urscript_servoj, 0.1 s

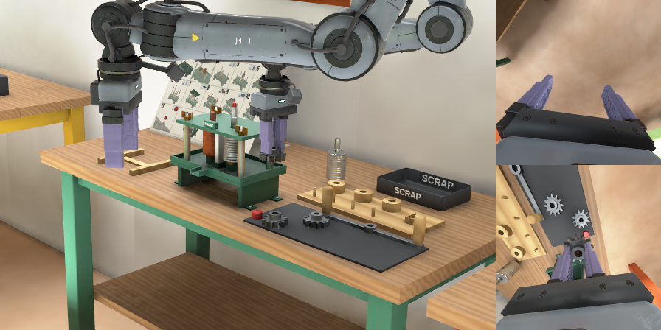R joints -15 -2 20 97 -23 -82 50, 314 -341 176, 0 0 -100, 73 68 -1, 25. L joints 20 -4 -12 76 1 -96 11, 536 140 293, 0 0 -100, 0 100 0, 94. Torso joints 756. Camera 230 1414 673, 8 -95 -29, -100 -9 2
servoj([-0.2667, -0.0301, 0.3504, 1.6956, -0.4020, -1.4243, 0.8760]) # right
rq_move(188) # right
servoj([0.3423, -0.0718, -0.2053, 1.3307, 0.0226, -1.6807, 0.1949]) # left
rq_move(0) # left
set_torso([0.756])

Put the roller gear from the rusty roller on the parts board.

servoj([-0.3384, 0.0321, 0.1994, 1.6155, -0.3440, -1.2733, 0.9497]) # right
rq_move(218) # right
